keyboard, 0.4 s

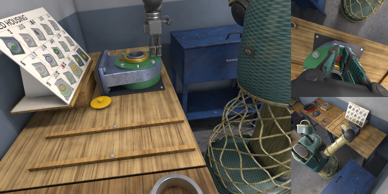R 21 285 797, -1 100 1, 7 1 -100, 12. Base. Camera 1266, -5 55 83, 100 9 0

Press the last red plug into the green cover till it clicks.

> r8 w1 z15
